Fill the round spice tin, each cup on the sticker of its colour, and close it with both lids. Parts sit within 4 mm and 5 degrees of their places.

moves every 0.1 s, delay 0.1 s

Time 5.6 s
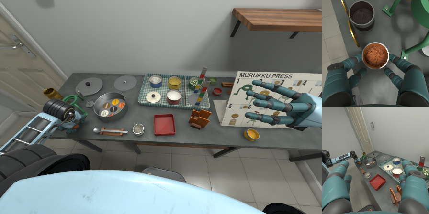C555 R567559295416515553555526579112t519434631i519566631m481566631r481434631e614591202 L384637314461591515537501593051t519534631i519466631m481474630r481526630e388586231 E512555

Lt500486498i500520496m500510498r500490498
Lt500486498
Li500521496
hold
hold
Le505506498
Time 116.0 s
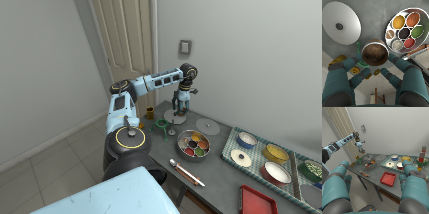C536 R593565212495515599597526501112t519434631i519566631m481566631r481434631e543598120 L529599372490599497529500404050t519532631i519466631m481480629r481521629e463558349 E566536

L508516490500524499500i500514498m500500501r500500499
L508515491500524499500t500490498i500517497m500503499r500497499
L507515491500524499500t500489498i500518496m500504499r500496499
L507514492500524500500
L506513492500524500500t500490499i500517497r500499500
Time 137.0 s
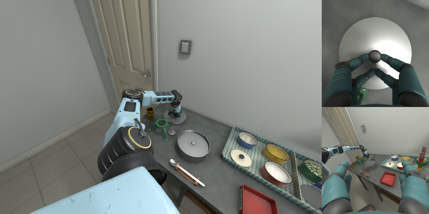C536 R593565212494515599597526501112t519434631i519566631m481566631r481434631e544598119 L531643413509596528596500471021t518518630i519480631m481494626r481505626e470569350 E566536

L515473492500502500500t500494499i500511497m500496502r500505502
L518473487500504500500t500493498i500513496m500497501r500503501
L521475479500507500500t500491497i500515495m500500499r500501500
L521476470500510500500t500490497i500516495m500503499r500497499
L523478460500513500500t500489496i500518493m500504498r500495498
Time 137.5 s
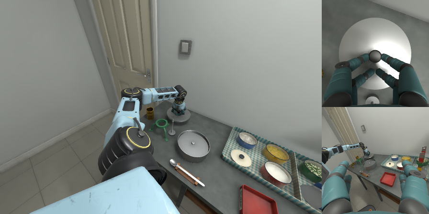C536 R593565212494515599597526502112t519434631i519566631m481566631r481434631e543598119 L538633408510596527594500466022t518518631i519480631m481491627r481508627e470567350 E566536

L523480451500516500500t500488495i500520492m500505497r500494497
L523483444500518500500t500487495i500521492m500506497r500494497
L521486440500519500500m500505498r500495498
L518488438499520500500i500522491m500506497r500494497
L516491437499521500500t500487495
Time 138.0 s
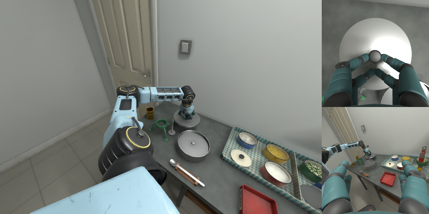C536 R593565212494515599597526502112t519434631i519566631m481566631r481434631e543598120 L548625387516595525583501444021t518518631i519480631m481493626r481506626e467564350 E566536

L513494437499521500500
L511496436499522500500
L506498436499522500500
L500498437499522500500
L492499443499521500500
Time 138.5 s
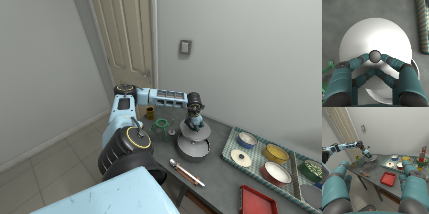C536 R593565212494515599597526502112t519434631i519566631m481566631r481434631e543598120 L553623360523596519562501421021t518518631i519480631m481493626r481506626e464562349 E566536

L484499452499519500500
L480499464499515500500
L481499476499511500500
Re500500500 L486500486e487493495
L492500493499503500500
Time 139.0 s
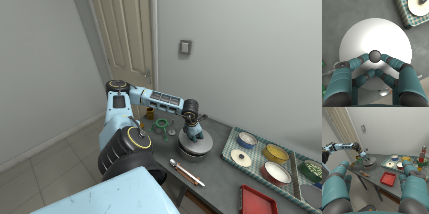C536 R593565212494515599597526502112t519434631i519566631m481566631r481434631e544598120 L547623344527596513542501409021t518518631i519480631m481493626r481506626e458557347 E566536

hold
hold
hold
hold
L498503499
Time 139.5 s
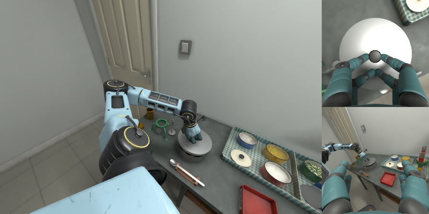C536 R593565212494515599597526502112t519434631i519566631m481566631r481434631e544598120 L546623343527596512540500408021t518518631i519480631m481493626r481506626e457556347 E566536

L497507499501500499500
L497511499
L498511499
L499510499
L499509499
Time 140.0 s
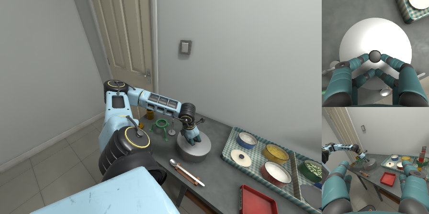C536 R593565212494515599597526502112t519434631i519566631m481566631r481434631e544598120 L545627342527595512540500408021t518518631i519480631m481493626r481506626e457556347 E566536

L499509499
L499511499
L499511500i499523490m500507497r500493497
L499510500t500486495i499524490r500493496
L499509500t500485495i499525489m500509496r500491496
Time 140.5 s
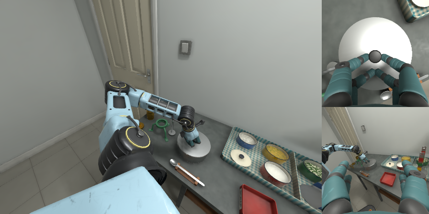C536 R593565213495515599597526502112t519434631i519566631m481566631r481434631e544598120 L546630343528595513540501408021t519518630i519481631m481493626r481505626e457557347 E566536

Lt500484494i499526488m500510495r500491495
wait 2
L499501500
L499497500t500488496i500520492m500507496r500493496
L499496500t500496499i500507498m500502499r500498499
Lt500501500i500499500m500499500r500501500
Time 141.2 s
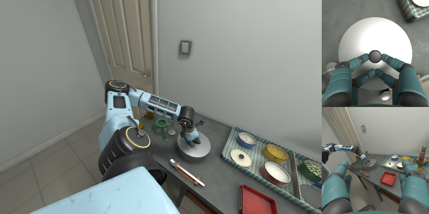C536 R593565213495515599597526502112t519434631i519566631m481566631r481434631e544598120 L545630343528595513540500408021t519518630i519481630m481494626r481505626e457557347 E566536

Lt500503500i500497500m500497500r500503500
Lt500504500i500495500m500495501r500505501
Lt500509500i500490500m500486503r500515503
Lt500507500i500494500m500484504r500517504
Lt500504500i500497500m500486503r500515503
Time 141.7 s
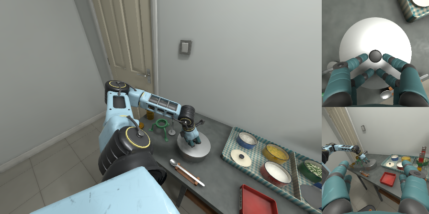C536 R593565213494515599597526502112t519434631i519566631m481566631r481434631e544598120 L545630343527595512540500408033t519524631i519475631m481488627r481512627e457557347 E566536

Lm500491502r500509502
Lm500495501r500505501
L499499499
L499495499m500497500r500502500
L499489500
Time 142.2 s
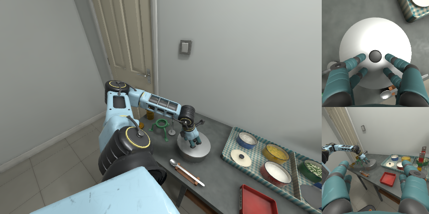C536 R593565213494515599597526502112t519434631i519566631m481566631r481434631e544598120 L545630342527595512540500408040t519528631i519472631m481474631r481527631e457557347 E566536

L497478501501500499500m500499500
L492469503t500506500i500494500m500494500r500507500
L481461507501500497500t500515500i500485500m500485500r500515500
L470457512501500496500
L461457515502500495500m500490500e453470463
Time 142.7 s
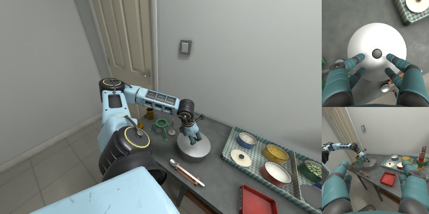C536 R593565212494515599597526502112t519434631i519566631m481566631r481434631e543598120 L543620343529595513540501408051t519534631i519467631m481467631r481533631e452553344 E566536

L458458516502500496500t500503500
L460463515501500496500
L466469514501500497500
L475478510501500497500
L483485507
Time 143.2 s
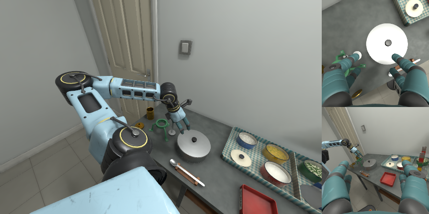C536 R593565213494515599597526502112t519434631i519566631m481566631r481434631e544598120 L527603350535592515540500408069t519543631i519457631m481457631r481542631e434542328 E566536

hold
L496496502
hold
L499500500
hold
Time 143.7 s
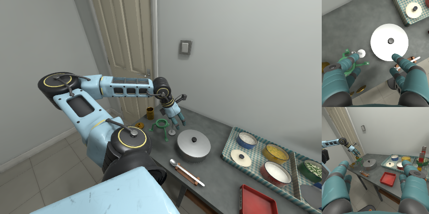C536 R593565213494515599597526502112t519434631i519566631m481566631r481434631e544598120 L523599352536592516540500408070t519543631i519457631m481457631r481542631e430541323 E566536

hold
hold
hold
hold
hold
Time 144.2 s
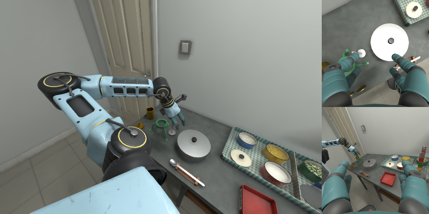C536 R593565213495515599597526502112t519434631i519566631m481566631r481434631e544598120 L523599352536592516540500408070t519543631i519457631m481457631r481542631e430541323 E566536

hold
hold
hold
hold
hold
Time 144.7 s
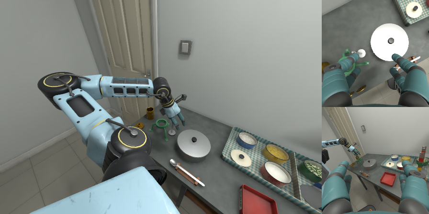C536 R593565213494515599597526502112t519434631i519566631m481566631r481434631e544598120 L523599352536592516540500408070t519543631i519457631m481457631r481542631e430541323 E566536

done
